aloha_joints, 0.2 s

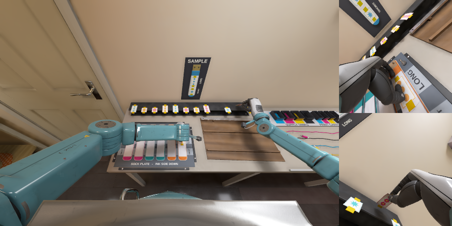R joints 28 53 -48 69 95 26 -24, 604 -458 129, 77 -1 -64, 64 -13 76, 0, tips 15 38 124, 17 50 125, 6 44 66. L joints 59 -2 -99 70 23 -70 91, 451 -65 6, -5 0 -100, -100 0 5, 16, tips 17 -25 107, 17 -69 107, 6 -43 74. Torso joints 425. Base. Head 0 50. Camera 111 0 627, 64 0 -77, 0 -100 0
[1.026, -0.031, -1.724, 1.224, 0.406, -1.223, 1.593, 0.16, 0.017, -0.025, 0.107, 0.017, -0.069, 0.107, 0.006, -0.043, 0.074, 0.495, 0.931, -0.842, 1.212, 1.655, 0.449, -0.414, 0.00, 0.015, 0.038, 0.124, 0.017, 0.050, 0.125, 0.006, 0.044, 0.066, 0.425, 0.000, 0.000, 0.000, 0.001, 0.872]

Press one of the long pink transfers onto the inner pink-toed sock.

[0.996, -0.029, -1.685, 1.218, 0.373, -1.229, 1.564, 0.16, 0.017, -0.025, 0.106, 0.017, -0.069, 0.107, 0.006, -0.043, 0.074, 0.495, 0.931, -0.842, 1.212, 1.656, 0.448, -0.414, 0.00, 0.016, 0.042, 0.123, 0.017, 0.049, 0.124, 0.006, 0.044, 0.066, 0.425, 0.000, 0.000, 0.000, 0.000, 0.871]
